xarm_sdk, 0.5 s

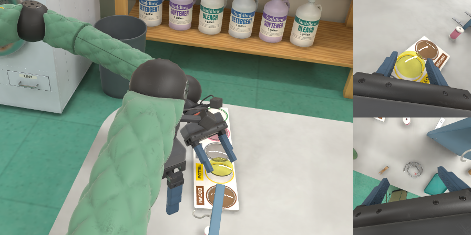R 613 -416 253, 0 0 -100, 0 -100 0, 110. L 889 -262 43, 4 -84 -54, -100 -5 0, 64. Camera 339 -894 852, 42 65 -63, 86 -51 5
right.set_servo_cartesian([612.6, -416.0, 252.8, -179.9, 0.1, 0.0])
right.set_gripper_position(850)
left.set_servo_cartesian([889.2, -261.9, 43.1, 180.0, -57.1, -87.0])
left.set_gripper_position(494)

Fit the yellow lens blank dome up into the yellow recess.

right.set_servo_cartesian([612.8, -415.7, 252.8, -180.0, 0.1, 0.0])
left.set_servo_cartesian([889.0, -260.9, 36.4, 180.0, -57.1, -87.0])
left.set_gripper_position(449)
